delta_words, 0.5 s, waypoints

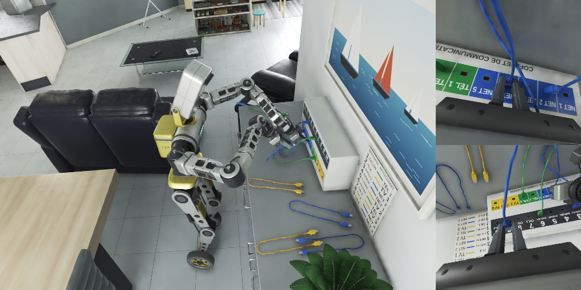R 249 928 992, 71 70 0, -1 1 100, 15. L 396 1105 1204, 71 70 1, -2 0 100, 15. Base. Camera 2114, -7 67 74, 99 10 0

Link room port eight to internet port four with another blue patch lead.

R right 3 down 2 tipaway 0 close 15 L right 1 away 1 tipright 1 close 15 B501500499
